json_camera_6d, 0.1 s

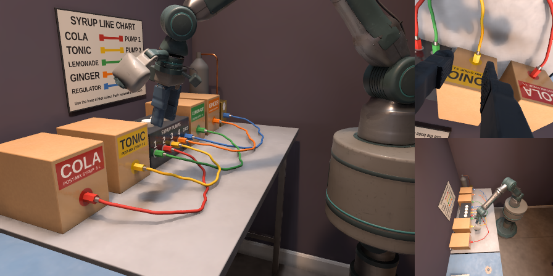R -129 -45 794, -25 89 37, -39 26 -88, 45. Base. Camera 382, 0 -96 -28
{"arm": {"position": [-0.129, -0.045, 0.794], "rotation": [0.886, 0.365, -0.287, -0.393, 0.260, -0.882], "gripper": 0.045}, "base": [0.000, 0.000, 0.000]}

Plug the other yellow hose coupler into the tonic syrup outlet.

{"done": true}
